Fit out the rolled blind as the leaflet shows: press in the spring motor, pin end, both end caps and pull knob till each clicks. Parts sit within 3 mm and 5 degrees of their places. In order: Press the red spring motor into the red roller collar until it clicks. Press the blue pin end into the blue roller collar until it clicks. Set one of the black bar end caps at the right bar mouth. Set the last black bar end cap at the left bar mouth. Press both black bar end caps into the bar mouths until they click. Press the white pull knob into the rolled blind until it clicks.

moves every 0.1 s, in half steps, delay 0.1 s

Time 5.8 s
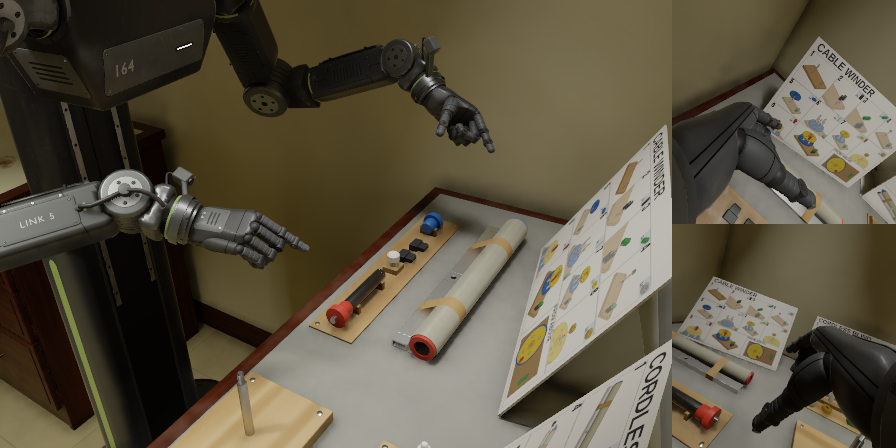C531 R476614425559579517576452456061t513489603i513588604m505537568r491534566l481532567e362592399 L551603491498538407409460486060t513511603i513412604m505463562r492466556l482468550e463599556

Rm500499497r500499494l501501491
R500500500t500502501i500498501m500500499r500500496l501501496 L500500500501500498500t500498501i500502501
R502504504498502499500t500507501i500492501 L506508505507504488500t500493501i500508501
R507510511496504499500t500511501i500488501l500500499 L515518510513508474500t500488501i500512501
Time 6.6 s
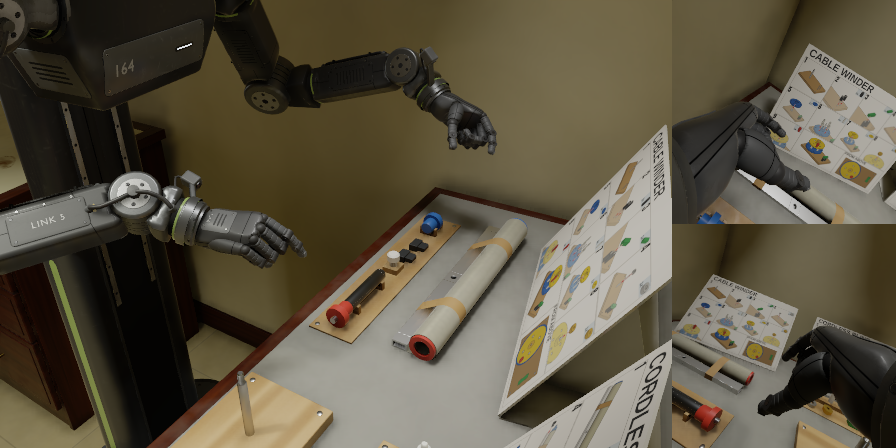C531 R478616427561578512574449456036t513504605i513569606m505537563r492533556l482533550e363595405 L555609493501548412402483490036t513496605i513432606m505463562r492466556l482468550e463598558

R515524522490508497500t500508499i500495500 L525532517522514456500t500492499i500512500
R516526525490508497500t500510500i500496500 L525532517521514458500t500490500i500505500
R517528529488508496500t500503500i500495499 L526532516521514458500t500489500i500505500
R519528531488508496500t501515498i502481496m500500498r500500498l500500498 L527532517521512458500t500489500
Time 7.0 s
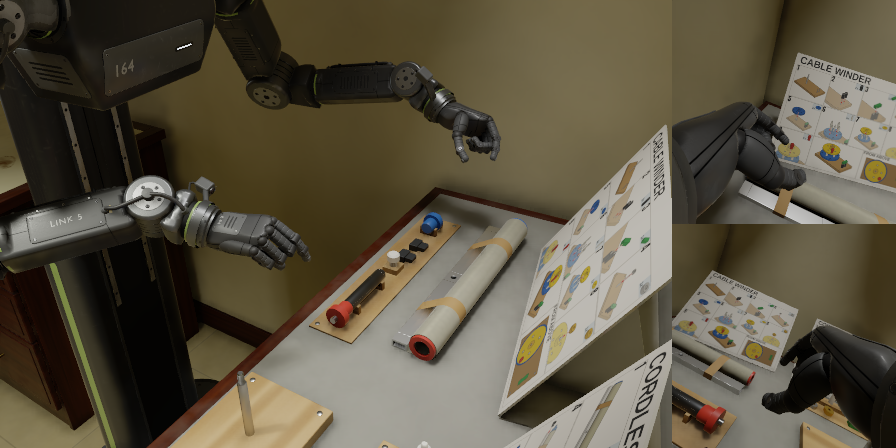C531 R480620430563578506572446456025t513512605i513563606m505537563r492533556l482533550e364598412 L559614496505556417400504496023t513488605i513441606m505463562r492466556l482468550e464596560

R519528531488508496500t500502500i499500500m500500499r500500499l501500500 L527532517522512456500t500498500i500506499
R520530529488508496500t500509499i500495499l501500500e519516559 L525532517522512456500t501486497i502518495m500500498r500500498l500499498
R520530529488508496500t499497501i499509502m500500501r500500501l500500501e522514556 L525534517522512456500t500497500i499500500m500500501r500501500l501500500
R520530529488508496500i499506501 L526534518521512458500t500491498i500504498m501500500r500500499l501500500
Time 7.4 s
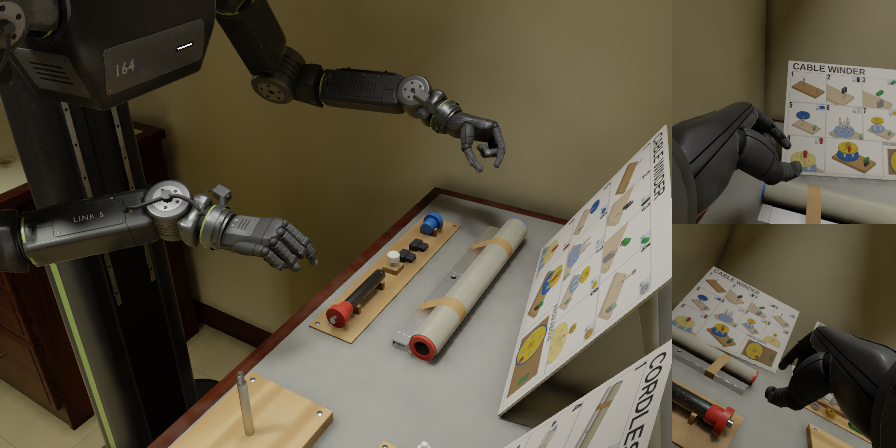C531 R484625435565576498568441456014t513520604i513556604m505537562r492533555l483533550e367601423 L564619499514563424404528506006t513476604i514453603m505463561r492466555l482467549e467594562

R519530528488508496500 L526534518521512458500t499502501i499491502m500500501r500500501l500500501
R519530528488508496500t500498500e529512534 L525534517522514456500
R517530527488508496500e533512519 L524532514522514456500
R517526527489508494500e537512509 L524534514522514456500
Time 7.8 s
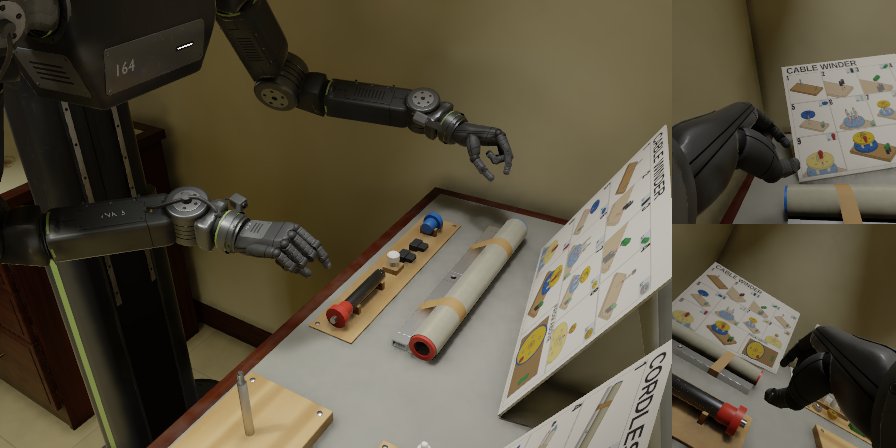C531 R488630439566574490565437457021t513516605i512562606m505537562r492533556l482533550e371603431 L569625502524567430414548517009t513476604i513445605m505463562r492466556l482467550e469596557

R515524522491508495500 L524534514522512456500t500501500
R515522522491506495500 L526534516524512458500
R514522521491506498500 L524534514524512458500
R514520521491506498500 L524532514523514459500
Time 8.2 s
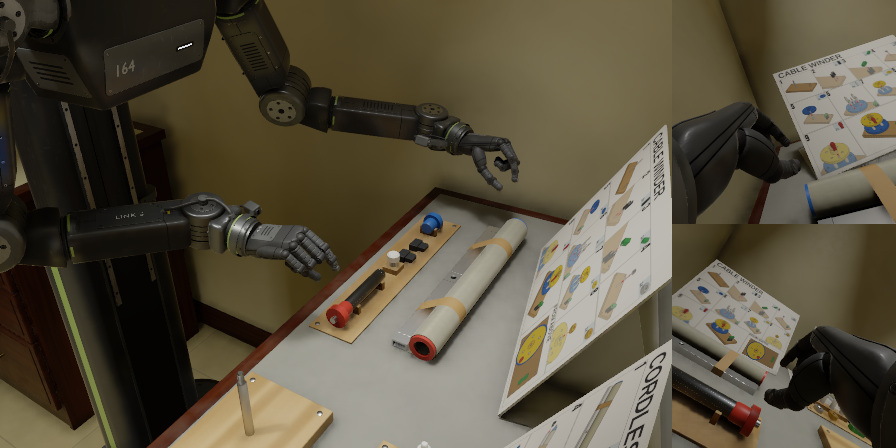C531 R491634443568572482561432459021t513516605i512563606m505537562r492533556l482533550e378605433 L575632505536568437431565531011t512477604i513444605m505463562r492466556l482467550e472601545

R509516515494504498500 L517524511516510467500
hold
hold
hold
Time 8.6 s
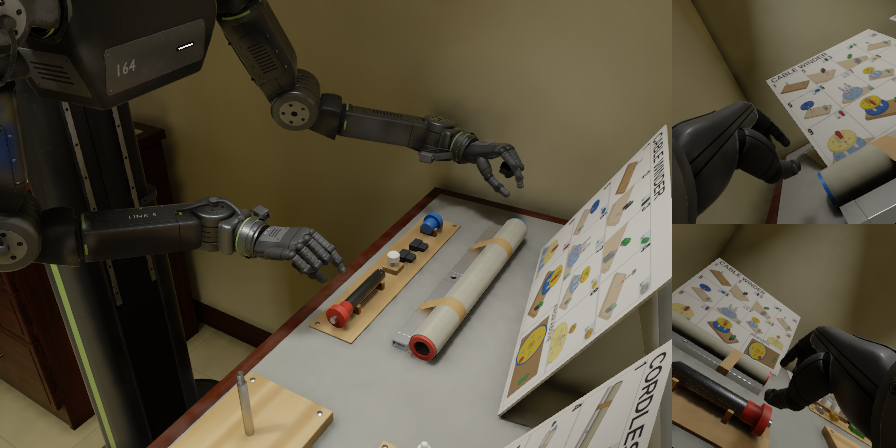C531 R493636445568570479559431459021t513516605i512563606m505537562r492533556l482533550e380606435 L577635506543567439442572538011t512477604i513444605m505463562r492466556l482467550e476601541

hold
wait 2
R498498499
L496496499
R496498499
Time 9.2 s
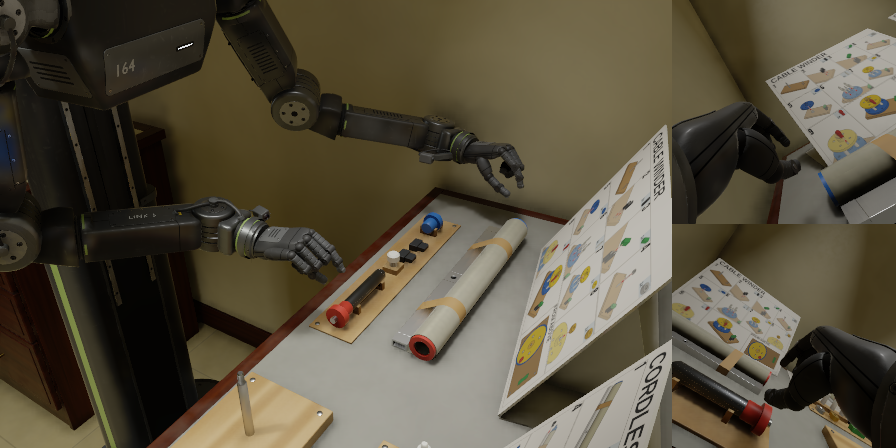C531 R492636445568571479560431459021t513516605i512563606m505537562r492533556l482533550e380606435 L577635507543567439442572539011t512477604i513444605m505463562r492466556l482467550e477601541

R496498499 L496496499
hold
hold
R500524497503500505500 L504512495508500512500
R502548494508500512500 L510526490517500524500
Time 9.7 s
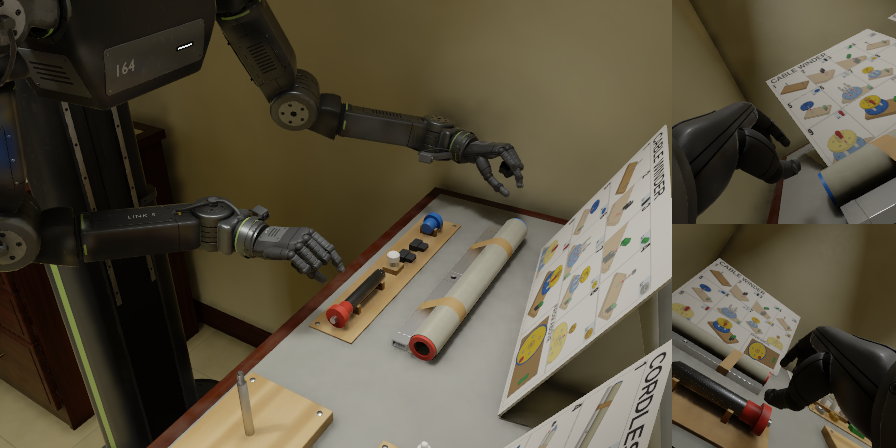C531 R492636445568571479560431459021t513516605i512563606m505537562r492533556l482533550e380606435 L577635507543567440442572539011t512477604i513444605m505463562r492466556l482467550e476601541

R509570489513500518500 L517540488524500534500
R516572487515500522500 L518548487526500538500
R520564485515500522500 L516554487524500534500
R517548485512500520500 L514556486520500529500
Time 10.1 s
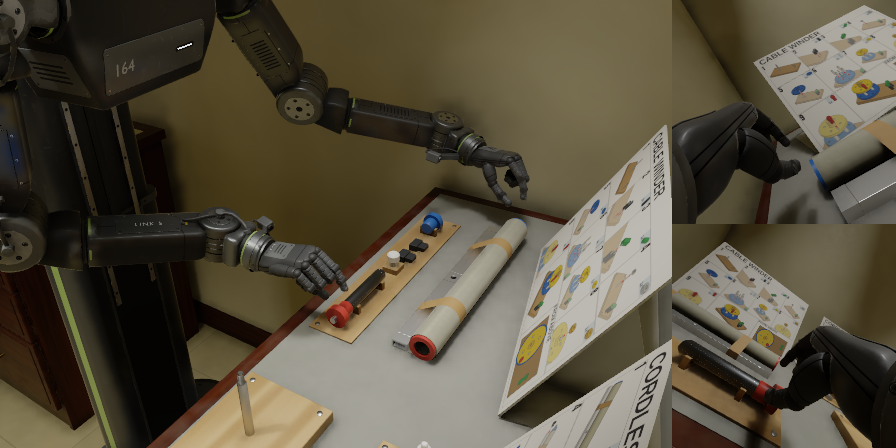C531 R494647444561578484566440455021t513516605i512563606m505537562r492533556l482533550e384607436 L579642505530580448431555546011t512477604i513444605m505463562r492466556l482467550e483597543

R512528489508500512500 L507552485515500520500
R505514494505500507500 L500546484
L496530489
hold
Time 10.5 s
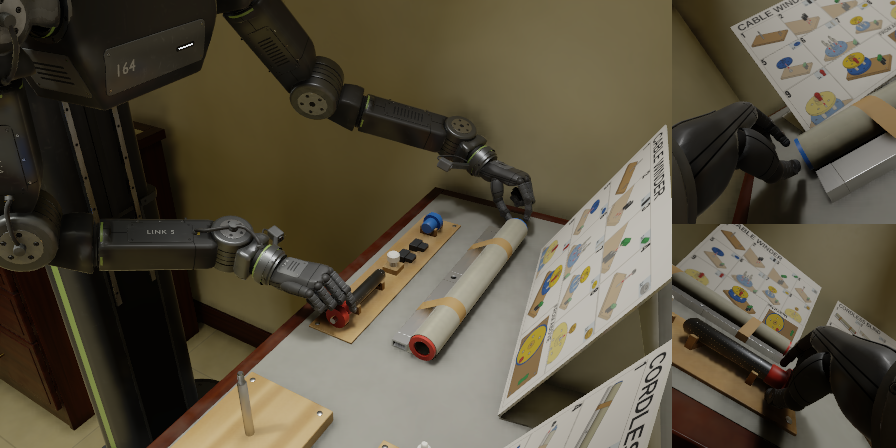C531 R496652442555583488570446452021t513517604i512563606m505537562r492533556l482533550e386607436 L581650503521587454426544550011t512477604i513444605m505463562r492466556l482467550e487595541

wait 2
Rt499497500 L498498499
hold
Rt500504500i500494500
hold
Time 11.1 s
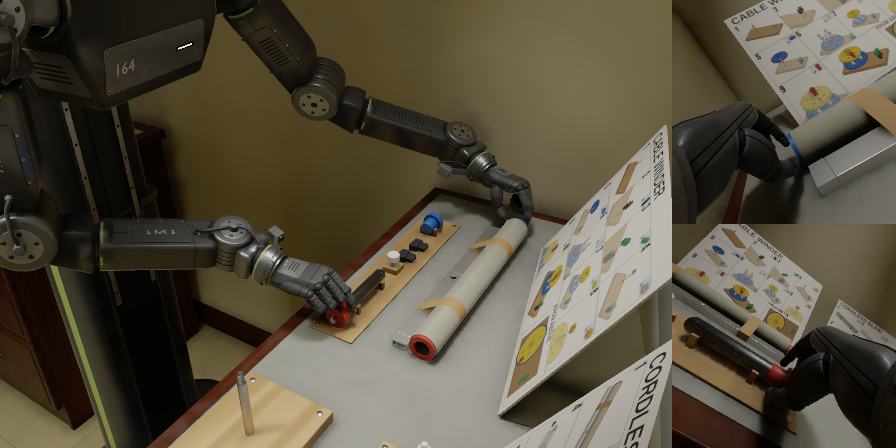C531 R496652442554583488570447452020t513518604i512563606m505537562r492533556l482533550e386607436 L580652502520587455425543550011t512477604i513444605m505463562r492466556l482467550e488595540

Ri500494500
Rt500503500i501493499
Rt500503500i501494500
Rt500499500i500498500
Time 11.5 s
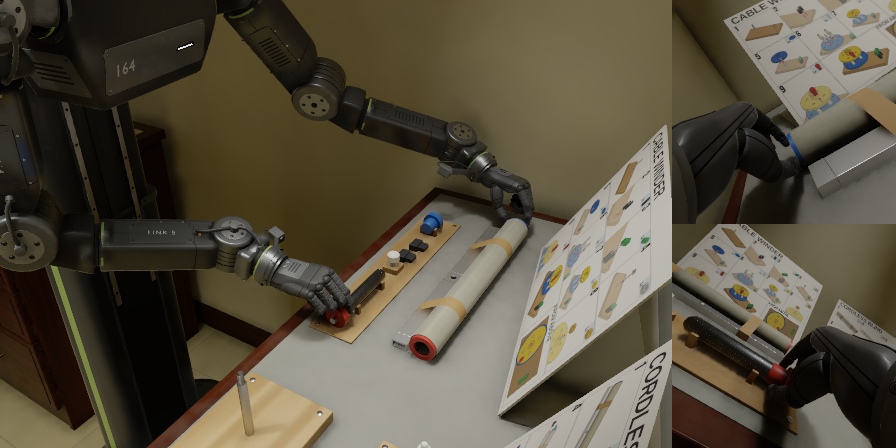C531 R496652442555583488570447452013t513521604i513556606m505537562r492533556l482533550e386607436 L580652502520587455425543550011t512477604i513444605m505463562r492466556l482467550e488595540

Rt500510498i501489497m500500499r500501499l500500499
Rt502521493i503479491m500500497r500500497l500500498
Rt503529488i505472486l501500498
Ri505473487m500500497r500500498l501501498
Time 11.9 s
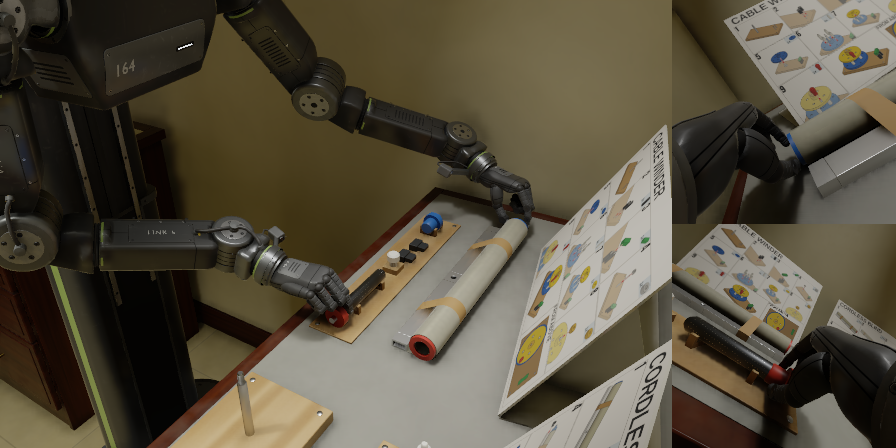C531 R496652442555583488570447452010t513523604i513554605m505537561r492534554l482533549e386607436 L580652502520587455425543550011t512477604i513444605m505463562r492466556l482467550e488595540

R497488500498500499500t503529488i506473487m500500497r500500498l501501498
R497472500495500493500i505472487r500500498l500500498
R497454497493500489500t503528488m500500497r500500498l500500498
R495440493491500485500
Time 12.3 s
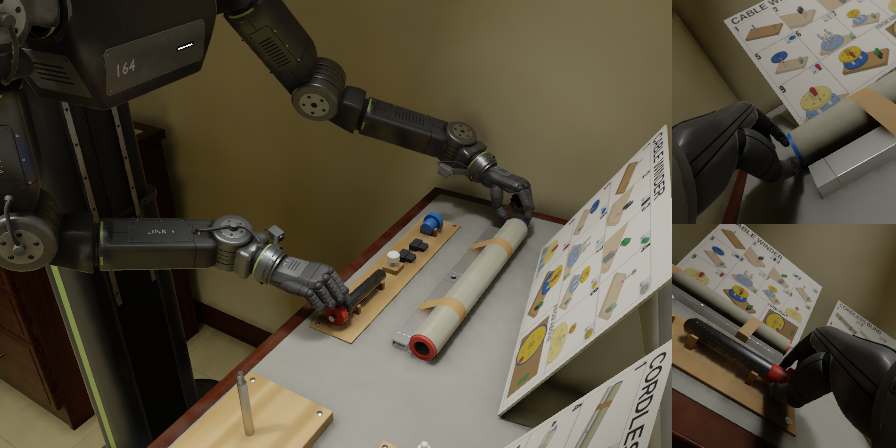C531 R496651442555582487570446453009t513523604i513553605m505537557r492534552l483533547e386607436 L580652502520587455425543550011t512477604i513444605m505463562r492466556l482467550e488595540

R495444468493498484500m500500498r500500498l500500498
R492462430495498483500m500500498r500500498
R494482393498496483500
R491494370500496484500
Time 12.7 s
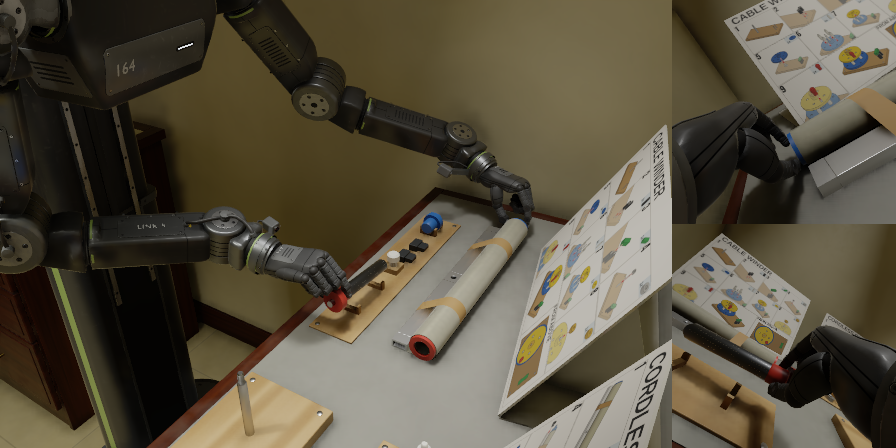C531 R496643438562577484566439456009t512524604i513553605m505537555r492533549l482533544e383607433 L580652502520587455425543550011t512477604i513444605m505463562r492466556l482467550e488595540

R493500361501496486500m500501499r500501499l500501499
R493502359503496487500
R499506364
R509514371507498495500
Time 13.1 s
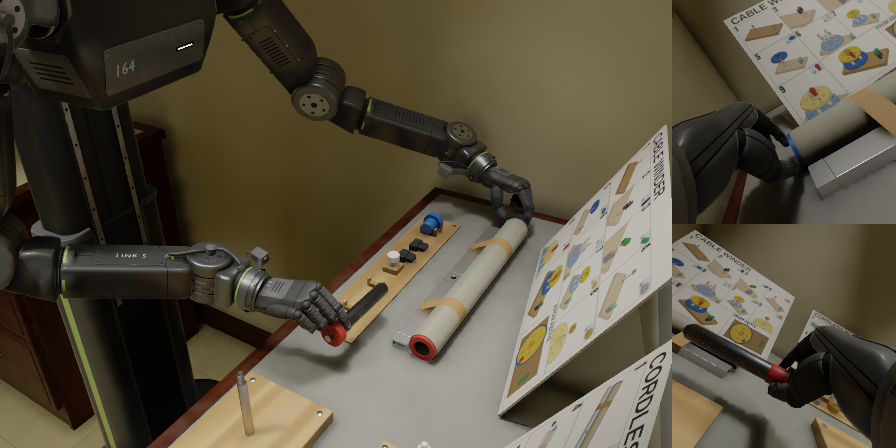C531 R495642417568572486561434457010t512524604i513553605m505538553r492534548l482534543e380605419 L580652502520587455425543550011t512477604i513444605m505463562r492466556l482467550e488595540

R524524386509498505500r499501499l500501499
R543536409514498514500e554494448
R552540432517500521500
R554538451517500521500
